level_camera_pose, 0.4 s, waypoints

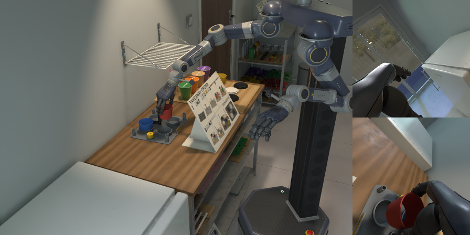R -98 853 1654, -17 98 12, -59 0 -81, 71, tips 15 5 124, 23 90 125, 6 92 126, -10 43 56, -22 41 51. L 284 723 1133, -39 87 -32, 67 50 55, 96, tips 15 12 123, 21 -106 124, 4 -106 125, -13 -107 122, -28 -104 102. Base. Camera 1009, -2 48 88, 100 5 0
R475713664483598512441500419071t500500500i500500500m500500500r500500500l500500500 L571681533461587468567550555096t500500500i500500500m500500500r500500500l500500500 B500500500

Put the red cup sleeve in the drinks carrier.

R472731661482598511447500415056t501512500i500494500m500496500l501499501
